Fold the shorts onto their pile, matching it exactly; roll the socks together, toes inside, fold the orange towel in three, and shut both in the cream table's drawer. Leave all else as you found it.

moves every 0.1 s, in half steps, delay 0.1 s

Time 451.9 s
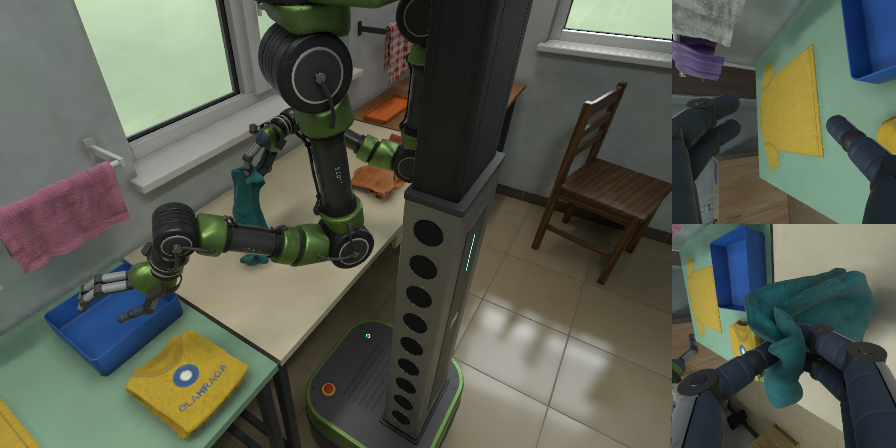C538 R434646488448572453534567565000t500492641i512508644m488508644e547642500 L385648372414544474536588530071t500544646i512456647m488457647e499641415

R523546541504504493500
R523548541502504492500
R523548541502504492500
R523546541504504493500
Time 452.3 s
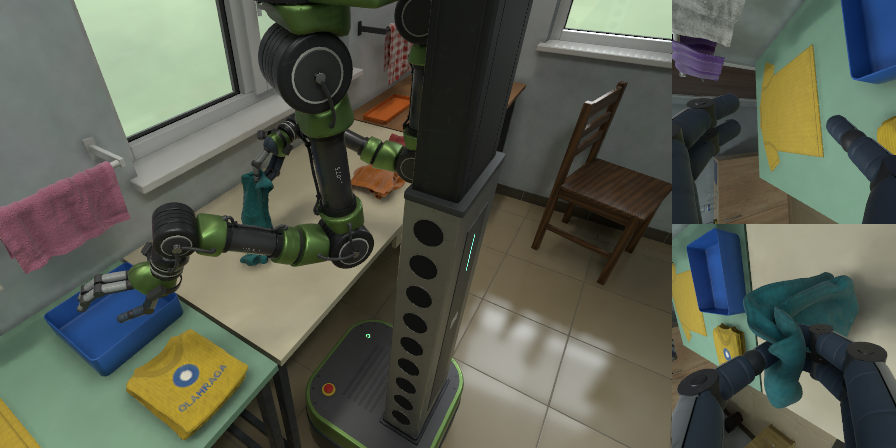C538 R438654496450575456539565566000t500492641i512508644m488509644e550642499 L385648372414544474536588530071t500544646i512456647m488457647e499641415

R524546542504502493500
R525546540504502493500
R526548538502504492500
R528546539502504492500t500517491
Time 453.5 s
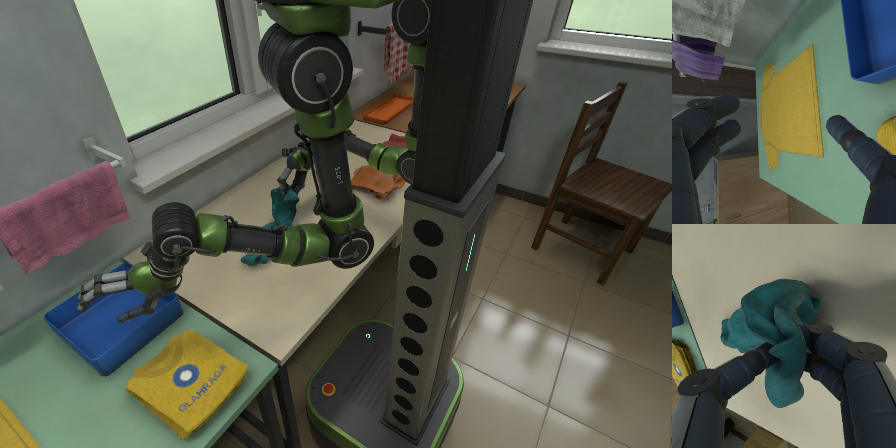C538 R453682518460583463552555565000t500492641i512508644m488509644e552642496 L385648372414544474536588530071t500544646i512456647m488457647e499641415

R533546535502504492500
R533546535502504492500
R536544534502504492500
R536544534502504492500
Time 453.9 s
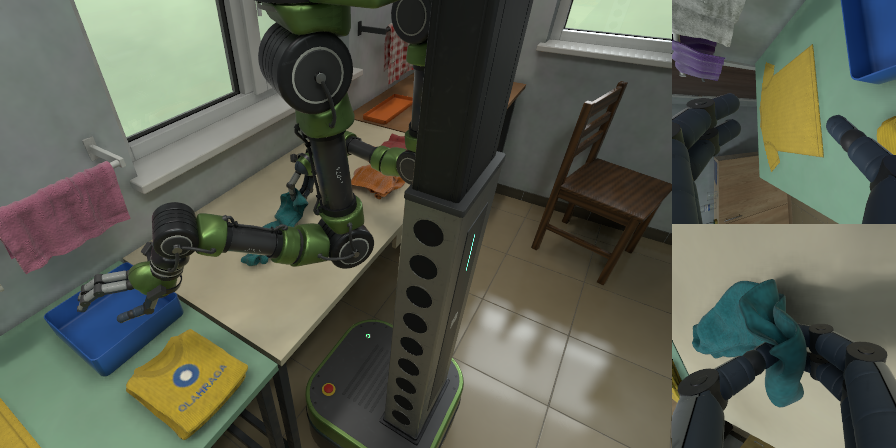C538 R458690523462585464556552565000t500492641i512508644m488509644e551642495 L385648372414544474536588530071t500544646i512456647m488457647e499641415

R535540532502502492500
R532536528502502492500i500485493
R526528522501502494500
R521522516500502496500
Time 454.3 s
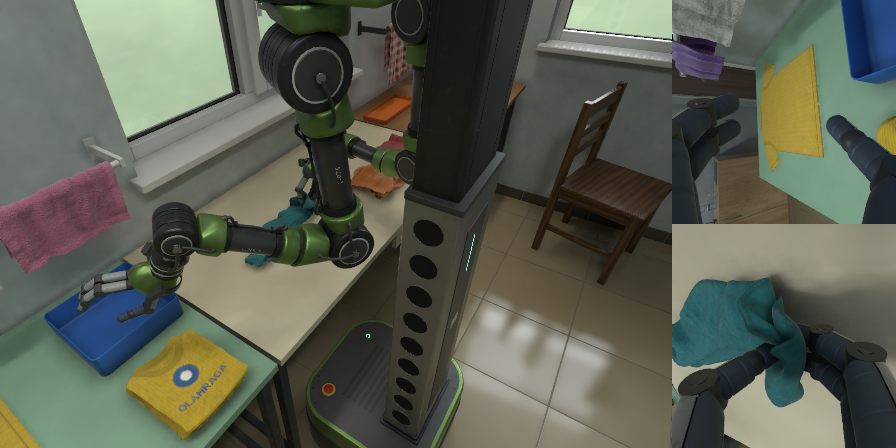C538 R464697529466587466560549564000t500492641i512508644m488509644e550642496 L385648372414544474536588530071t500544646i512456647m488457647e499641415

R511512509
R505506503501500498500
hold
hold
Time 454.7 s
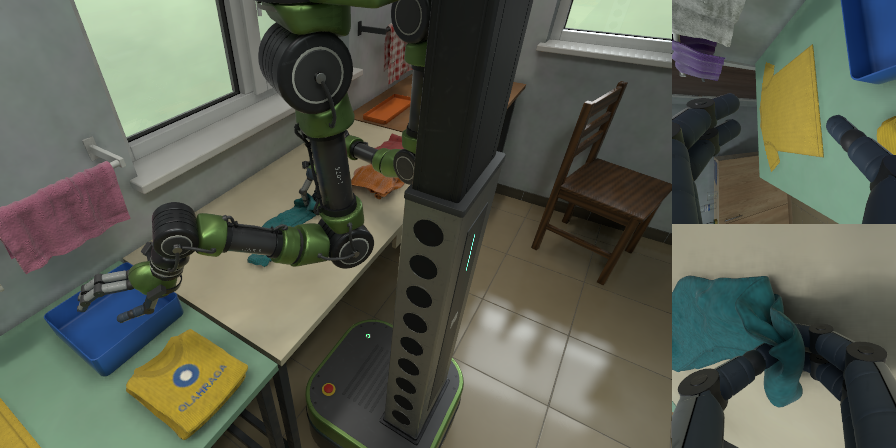C538 R467701531467588466561547564000t500492641i512508644m488509644e549642496 L385648372414544474536588530071t500544646i512456647m488457647e499641415

hold
hold
R503496499504500498500
R501494498506498494500
R499490497510496490500
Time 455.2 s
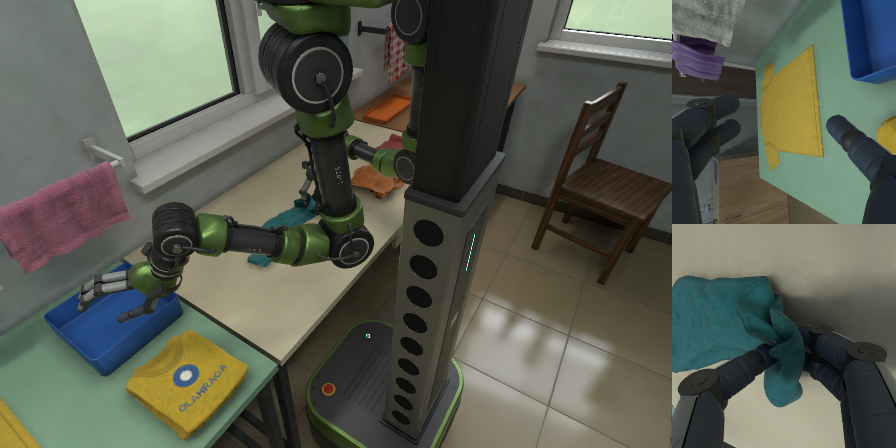C538 R467700531469589468562545565000t500493641i512509644m488509644e549642496 L385648372414544474536588530071t500544646i512456647m488457647e499641415

R498490496515496486500
R497488494519496483500
R498488492523494481500
R496490491523494481500
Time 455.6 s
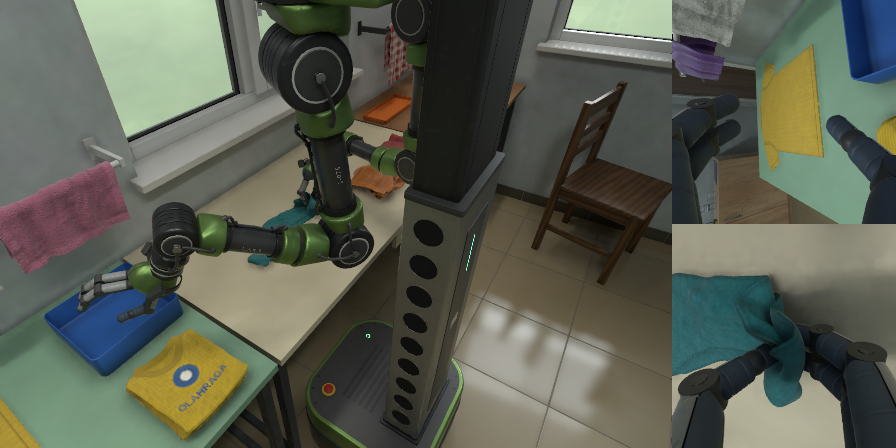C538 R466699531478594475563533570000t500493641i512509644m488509645e550642496 L385648372414544474536588530071t500544646i512456647m488457647e499641415

R495492493524496479500
R493492492523498481500
R493492492523500481500
R493494489524500482500
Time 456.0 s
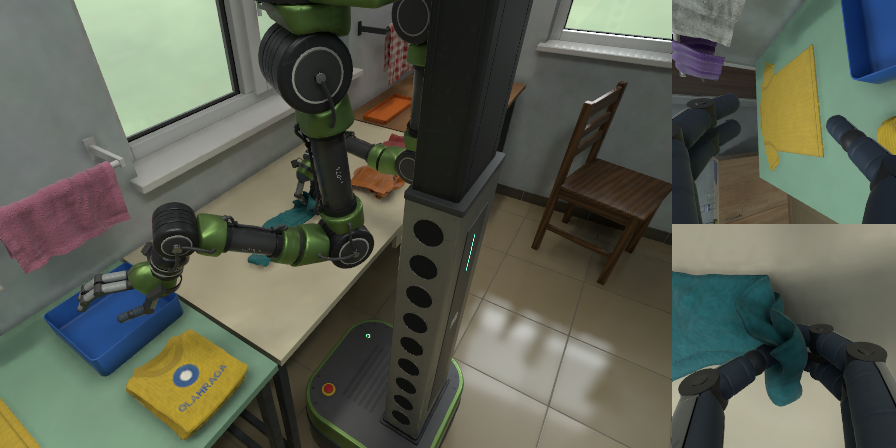C538 R465698530491599489564514575000t500493641i512509644m488509645e551642497 L385648372414544474536588530071t500544646i512456647m488457647e499641415

R493496489525500480500
R493498489524500479500
R493498489523500481500
R491498488523500481500
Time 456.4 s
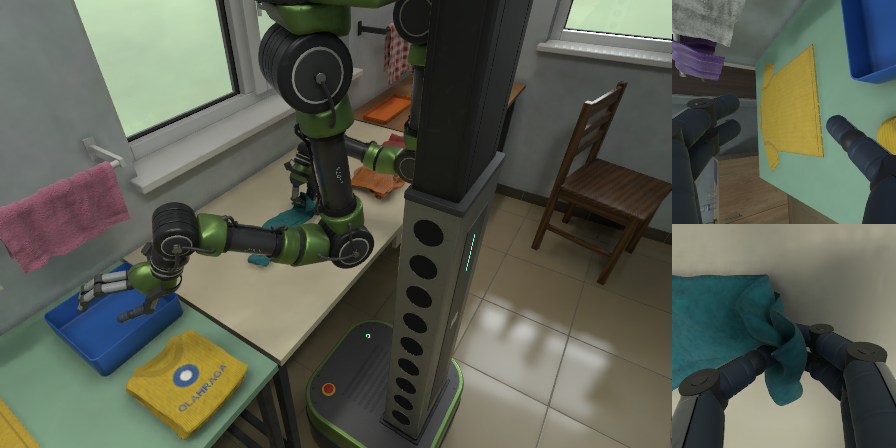C538 R464697528504600504565494576000t500493641i512509645m488509645e550642498 L385648372414544474536588530071t500544646i512456647m488457647e499641415

R491498488524500482500
R493498489525500480500
R493500489524500479500
R493500489523500481500t500516492
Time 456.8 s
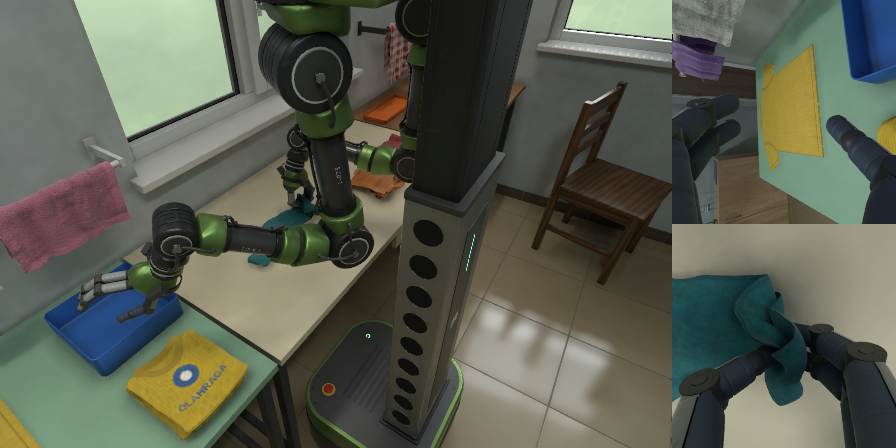C538 R463697526518596521563472573000t500493641i512509645m488509645e545642500 L385648372414544474536588530071t500544646i512456647m488457647e499641415

R493500489523500481500
R493502489523500481500m500484492
R493502489524500479500t500516492i500484492
R493504489524500479500
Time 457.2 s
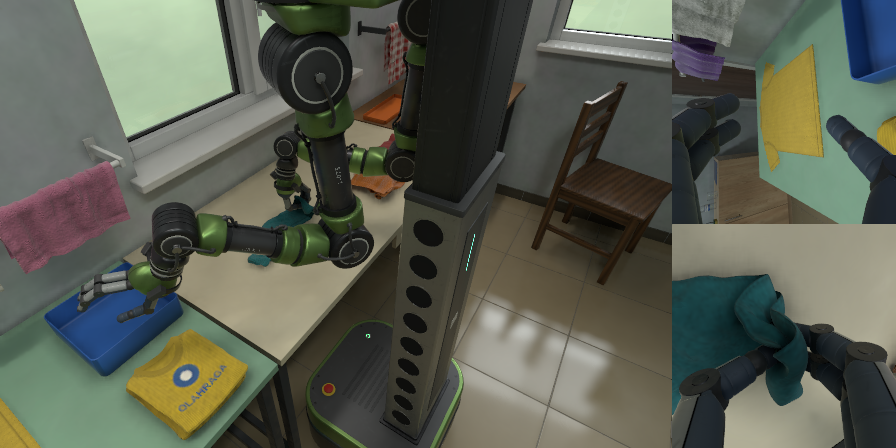C538 R461697525528590533559456568000t500494641i512509645m488509645e541642501 L385648372414544474536588530071t500544646i512456647m488457647e499641415

R493504489525500480500
R493506489524500482500
R494506490523500481500i500483492m500483492
R494506490522500482500
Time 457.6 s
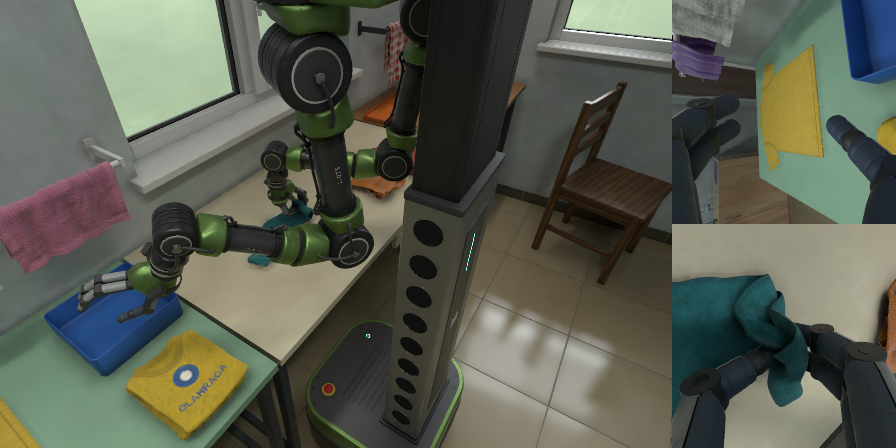C538 R460698523539579546552439560000t500494641i512509645m488510645e534642501 L385648372414544474536588530071t500544646i512456647m488457647e499641415

R493508492519500483500
R495506493517500487500t500516492
R497504494512500491500
R500502496507500495500
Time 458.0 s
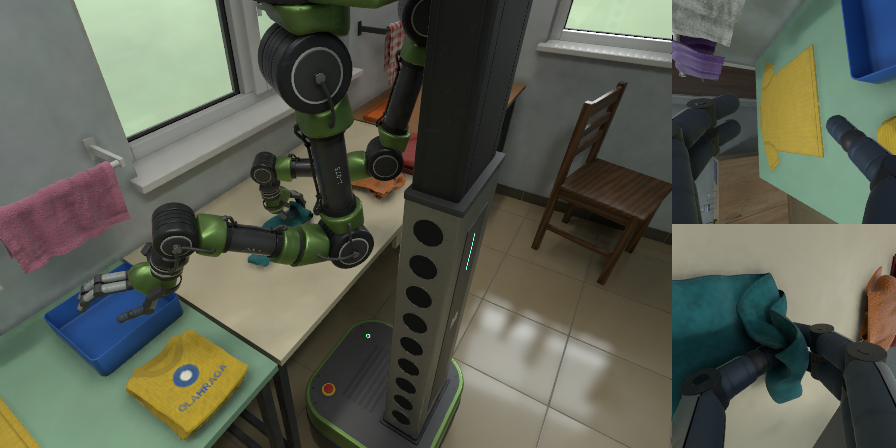C538 R459699522547569555545427552000t500494641i512510645m488510645e527640500 L385648372414544474536588530071t500544646i512456647m488457647e499641415

hold
hold
R502500501
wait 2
R499500497
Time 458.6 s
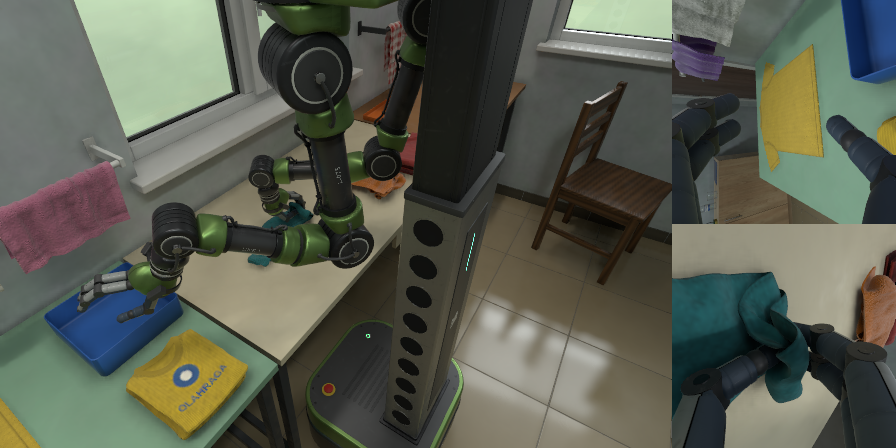C538 R458700522548567557544426551000t500495641i512510645m488510646e525640500 L385648372414544474536588530071t500544646i512456647m488457647e499641415

R498500496
R497500494497500501500
R499498495496500502500t500514493i500484493m500484492
R499496497494500506500t500511495i500487494m500487494
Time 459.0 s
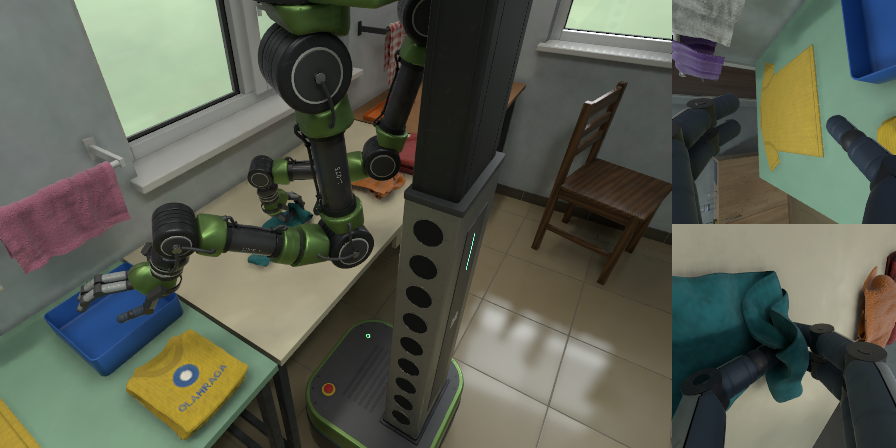C538 R458700521548568556544426551000t500494641i512510645m488510645e525640500 L385648372414544474536588530071t500544646i512456647m488457647e499641415

R499496497492500507500t500509496i500488495m500488495
R501496498491500508500t500505499i500492497m500492497
R499496497491500508500t500496502i500500499m500500499
R499496497492500507500t500490504i500505501m500505501
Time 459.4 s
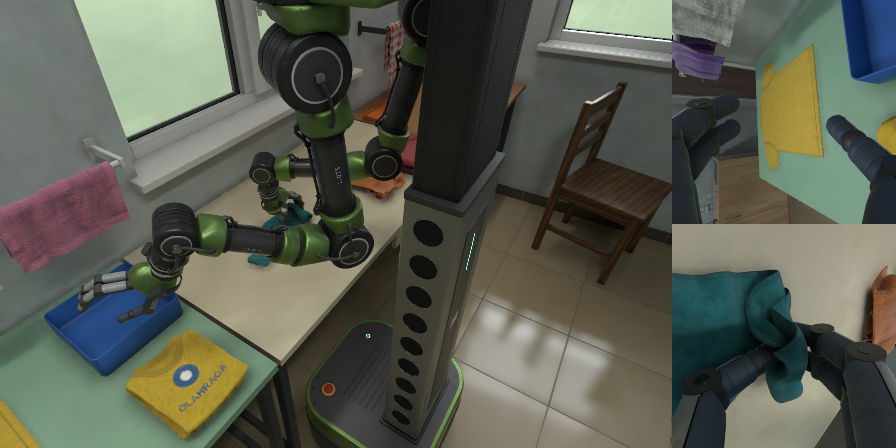C538 R457699520545572553547431555000t500493642i512510646m488510646e526640500 L385648372414544474536588530071t500544646i512456647m488457647e499641415

R499496497492500507500t500488504i500507501m500507501
R499496497492500507500t500488503i500508501m500508501
R499498497491500508500t500493501
R499498497491500508500i500504500m500504500
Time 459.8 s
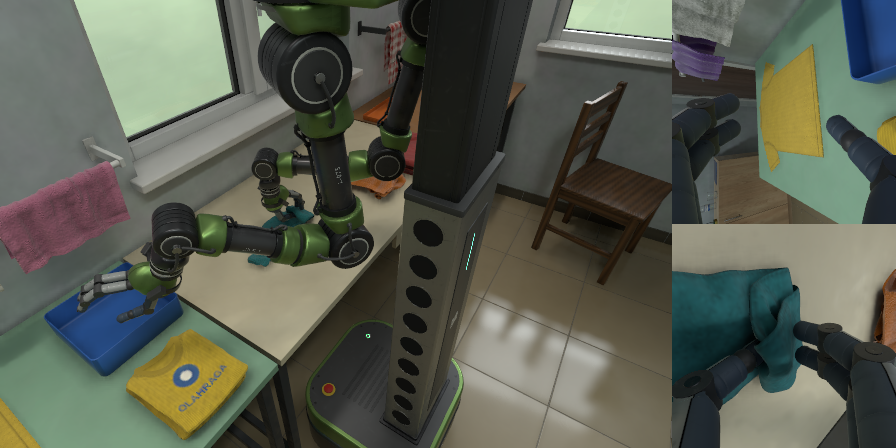C538 R457699520541577548550437559021t500480646i512518647m488518647e529641501 L385648372414544474536588530071t500544646i512456647m488457647e499641415

R499498497490500510500t500497500i500504500m500504500
R499496495490500510500
R497496494487500511500t500497500i500504500m500504500
R497498494486500513500t500497500i500503500
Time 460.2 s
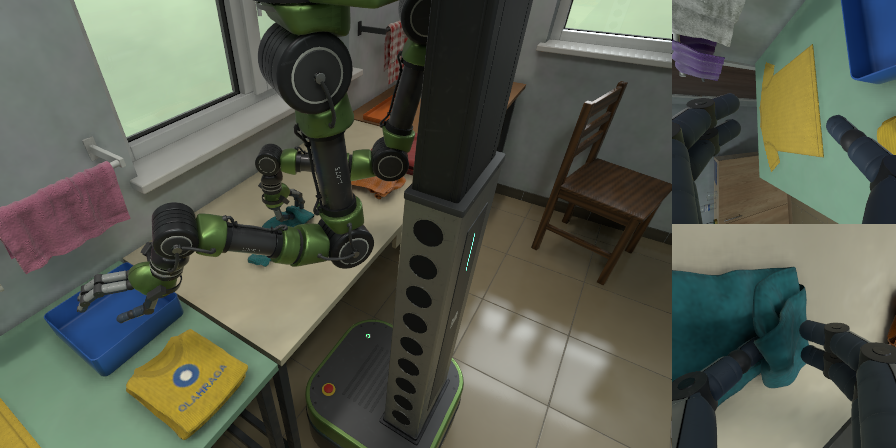C538 R456699519537582543554443562027t500477646i512521647m488521647e531641501 L385648372414544474536588530071t500544646i512456647m488457647e499641415

R498498496486500513500t500497500i500503500m500503500
R498498496486502513500t500497500i500503500m500503500
R498498496486500513500t500497500i500503500m500503500
R499500495485500514500t500497500i500503500m500503500
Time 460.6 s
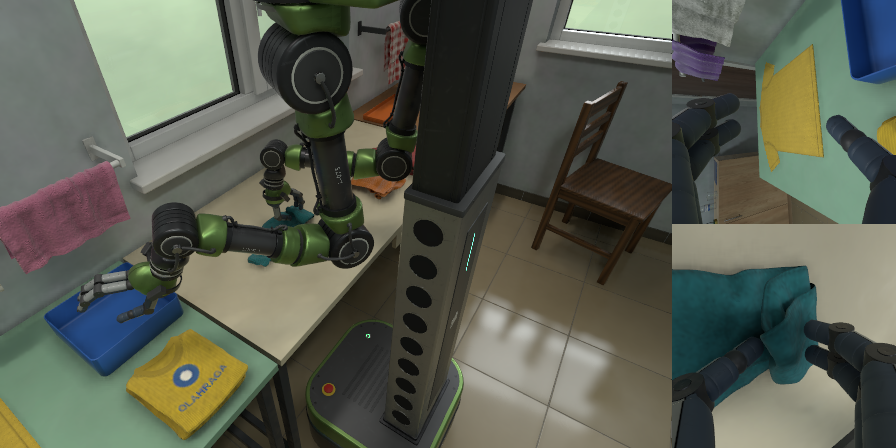C538 R455699518530588535558453567034t500474646i512525647m488525647e534642501 L385648372414544474536588530071t500544646i512456647m488457647e499641415

R499500495482500515500
R498500496481500517500
R499500497478500518500
R499502497477500519500
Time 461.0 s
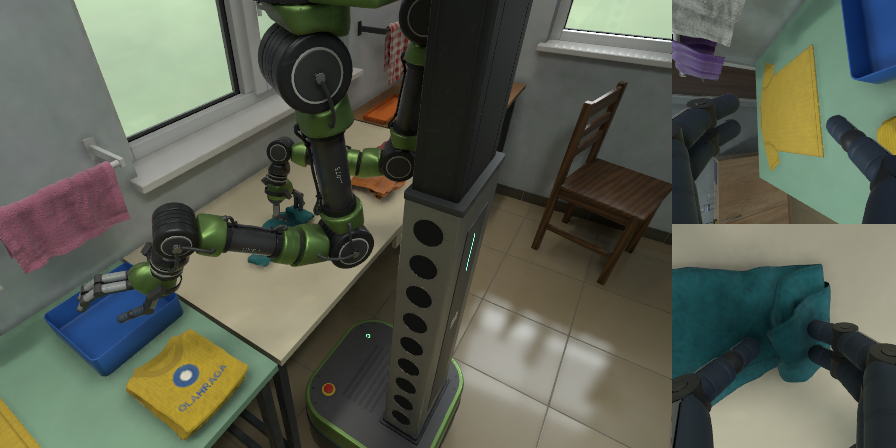C538 R454699516520595524562469572039t500472646i512527647m488527647e539642502 L385648372414544474536588530071t500544646i512456647m488457647e499641415

R499502497477500519500
R499500497480500519500
R499496497481500517500
R501488498486500513500
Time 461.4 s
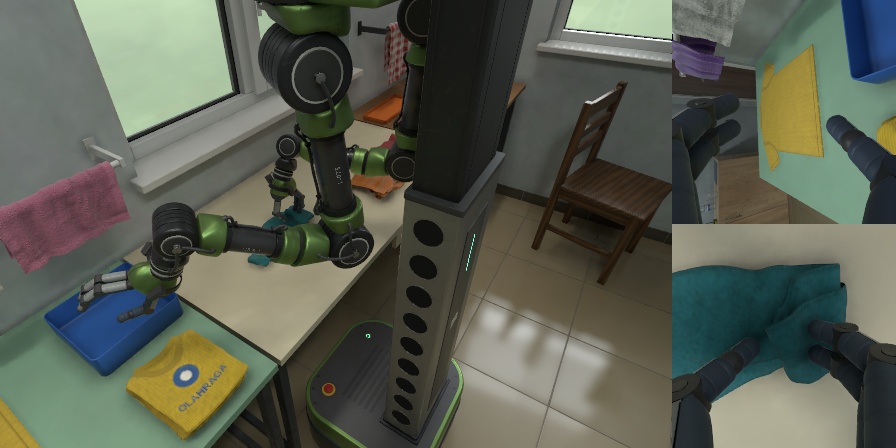C538 R453699516510599512564484575039t500471646i512527647m488527647e542642501 L385648372414544474536588530071t500544646i512456647m488457647e499641415

R503482499490500510500
R503478502492500507500
R503478502493500505500
R503478502495500504500
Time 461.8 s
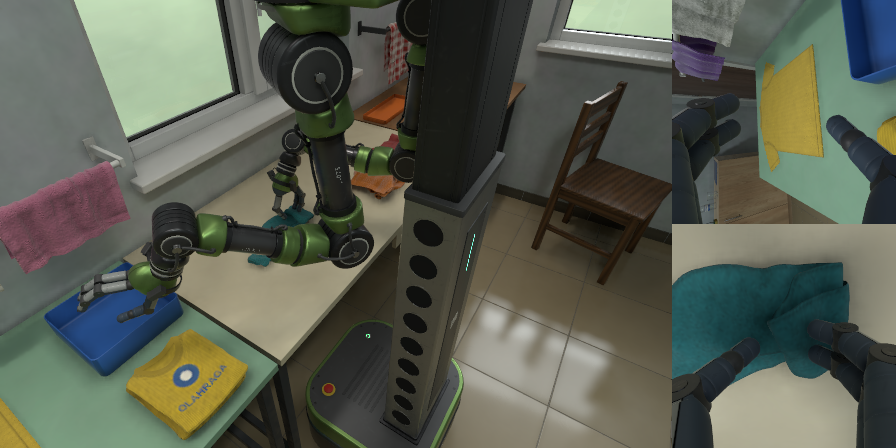C538 R453696516504600505565494576039t500471646i512527647m488527647e545642501 L385648372414544474536588530071t500544646i512456647m488457647e499641415

R504480500495500504500t500499500i500501500m500501500
R503484499
R503488499496500502500
hold
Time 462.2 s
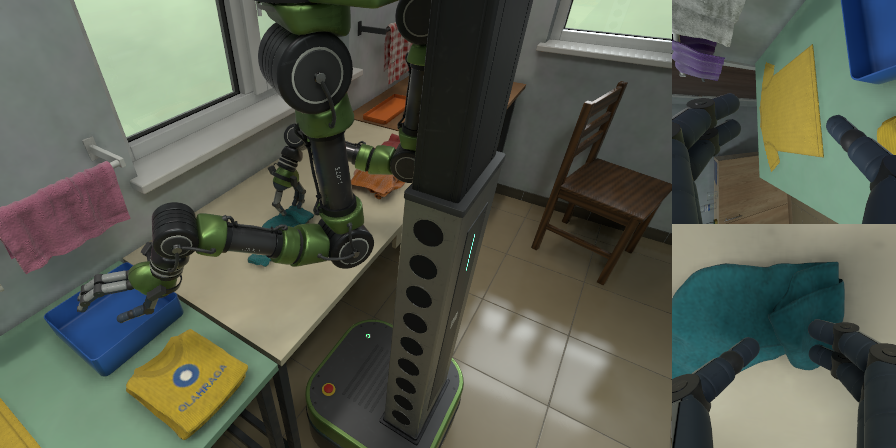C538 R453693516502600502565497576040t500471646i512528647m488528647e546642500 L385648372414544474536588530071t500544646i512456647m488457647e499641415

hold
R502498501
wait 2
R505494503498500503500
R511488509494498506500
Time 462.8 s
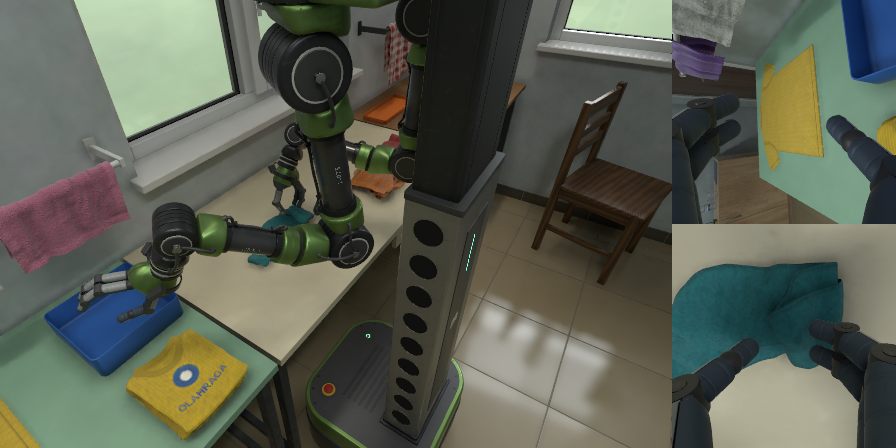C538 R453693516501600501565498576040t500471646i512528647m488528647e546642500 L385648372414544474536588530071t500544646i512456647m488457647e499641415

R518484517490496510500
R522482526486496513500
R526486531483496513500
R529492533483496513500
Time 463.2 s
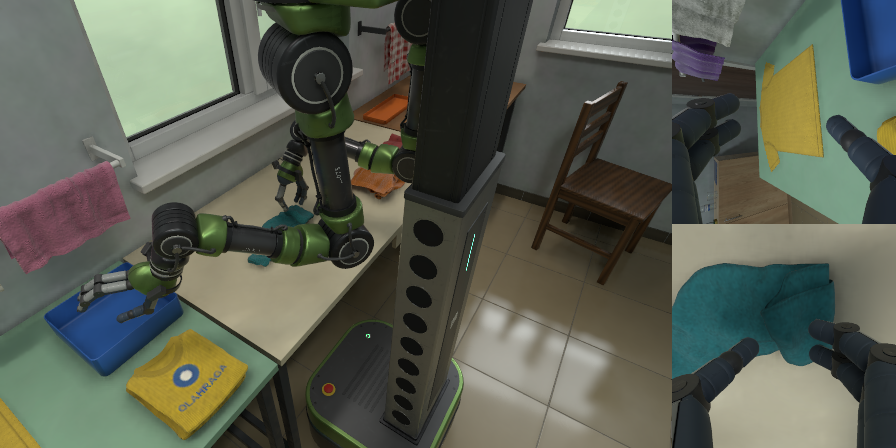C538 R456690519495600494564508577040t500471646i512528647m488528647e548642499 L385648372414544474536588530071t500544646i512456647m488457647e499641415

R529500533483496513500
R528506532486496513500
R522508526488498509500
R517508519492498507500
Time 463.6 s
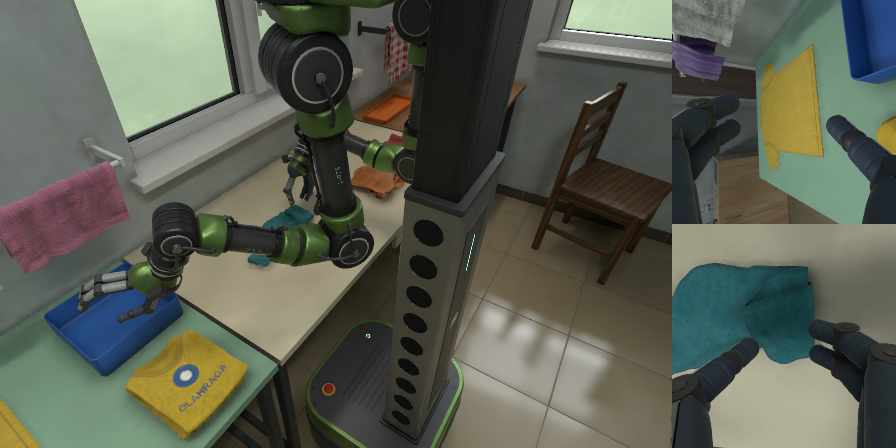C538 R460690524488598485561519577040t500471646i512528647m488528647e549642498 L385648372414544474536588530071t500544646i512456647m488457647e499641415

R510504510
hold
hold
hold
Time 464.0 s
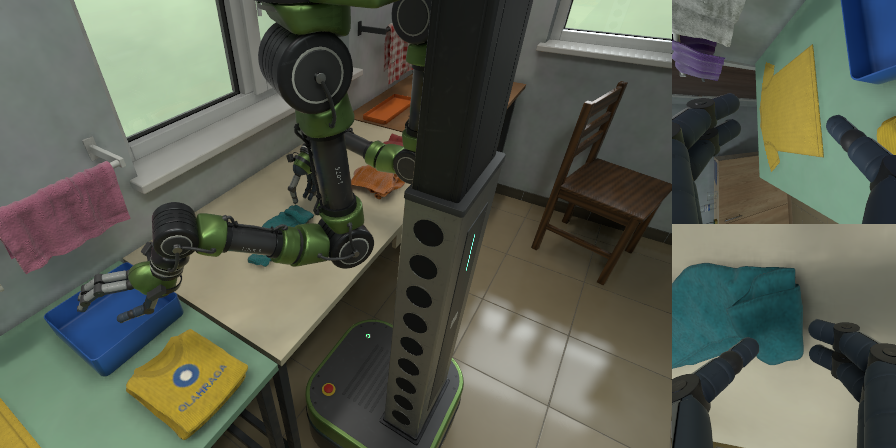C538 R462691527485597481559524577040t500471646i512528647m488528647e549642498 L385648372414544474536588530071t500544646i512456647m488457647e499641415

R503504499t500501500
R504508500501500498500i500499500m500499500
R506512501504502498500
R506514501505502496500t500502500
R504518500505502496500t500501500i500499500m500499500
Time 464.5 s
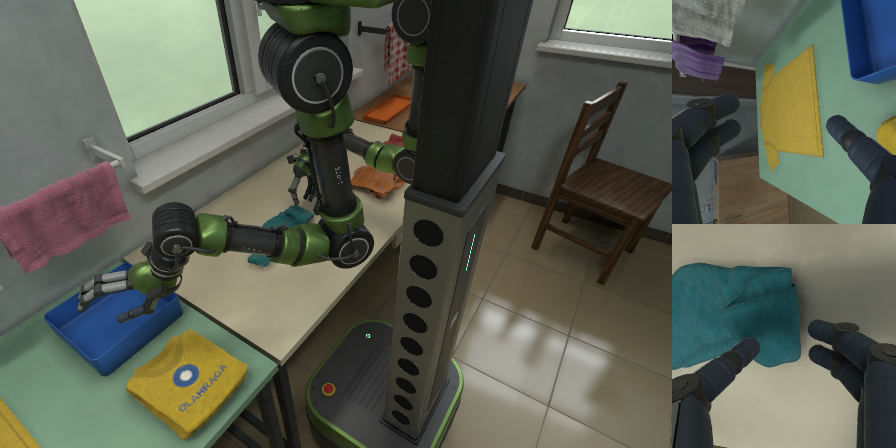C538 R463693527486598483560522577039t500472646i512527647m488527647e550642498 L385648372414544474536588530071t500544646i512456647m488457647e499641415

R504522500507502495500t500502500
R503524499t500501500i500499500m500499500
R503524499505500496500t500502500
R503524499t500501500i500498500m500498500
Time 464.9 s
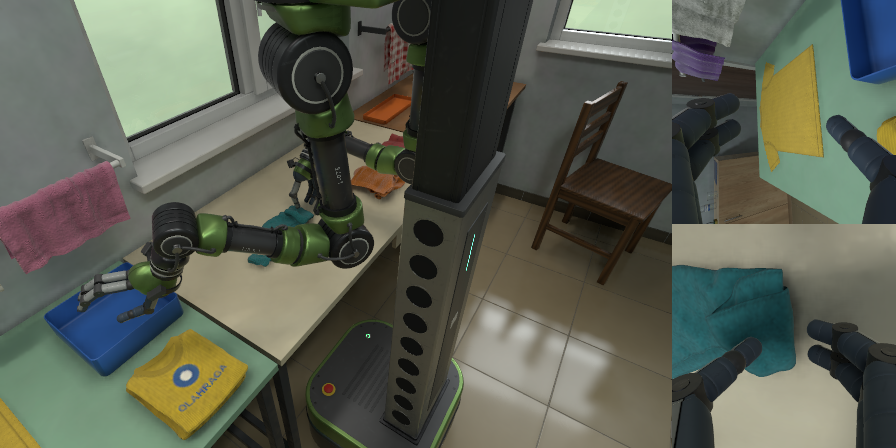C538 R463697527488598486561518577036t500473646i512527647m488527647e550642497 L385648372414544474536588530071t500544646i512456647m488457647e499641415

R503522499t500501500i500499500m500499500
R501522498i500499500m500498500
R501520498502502501500i500499500m500499500
R501516498
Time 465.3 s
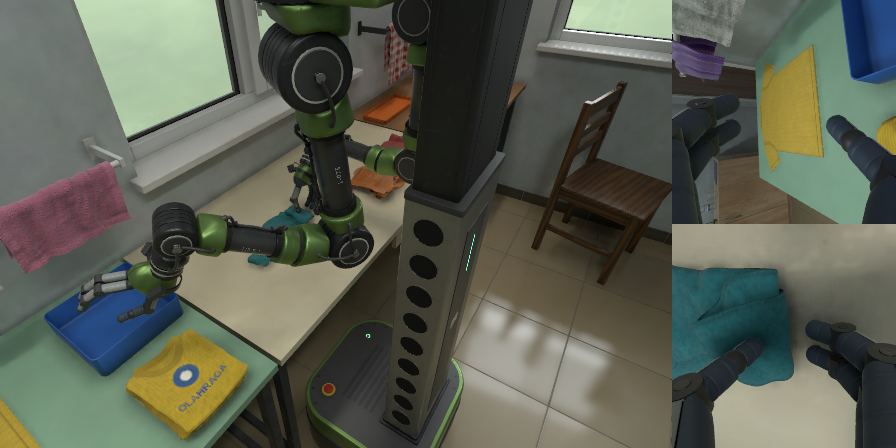C538 R463701527489599487562517577034t500474646i512525647m488525647e550642498 L385648372414544474536588530071t500544646i512456647m488457647e499641415

R501512498
hold
hold
hold
hold
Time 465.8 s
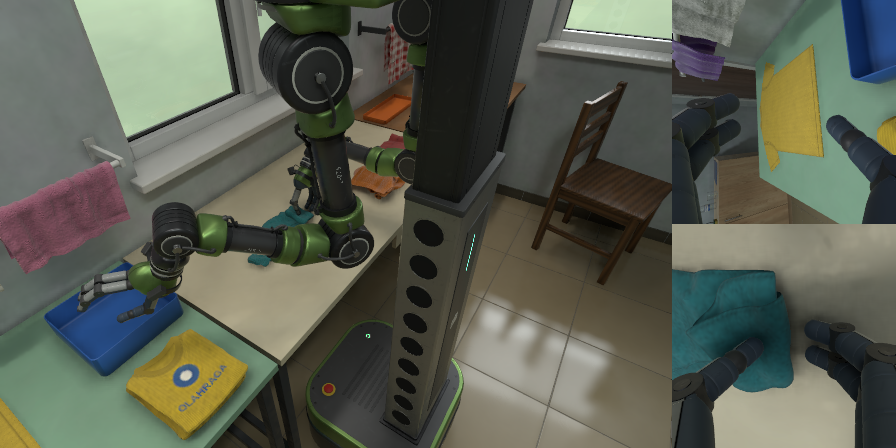C538 R463703527489599487562517577033t500474645i512525647m488525647e550642498 L385648372414544474536588530071t500544646i512456647m488457647e499641415

Rt500500499
hold
R501502498t500503500i500498500m500498500
R499502497499498502500t500506499i500496499m500496499
R500502496496498502500t500512497i500491498m500491498
R499500495t500519493i500486496m500485496
R498500496496500502500i500487496m500487496
R498498496496500502500t500510497i500491498m500491498
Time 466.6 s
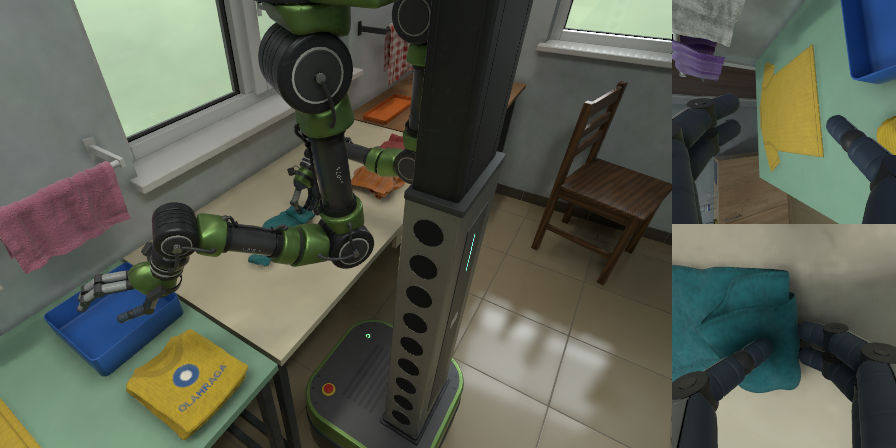C538 R463703526488598486561518577009t500489641i512515644m488514644e549642498 L385648372414544474536588530071t500544646i512456647m488457647e499641415

R499498497496500502500
R500498496496500502500t500501501i500498500m500498500
R500500496498500503500t500503500i500496499m500496499
R498500496497500505500
